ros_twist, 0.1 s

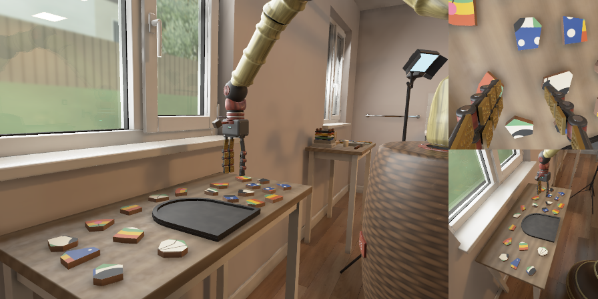R 568 -452 79, -2 0 -100, -82 57 1, 61. Camera 296 576 289, 29 -95 -13, -96 -30 2

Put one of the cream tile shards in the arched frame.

twist: {linear: {x: 0.141, y: -0.046, z: -0.062}, angular: {x: 0.05, y: 0.02, z: -1.02}}
gripper: {position: 0.061}
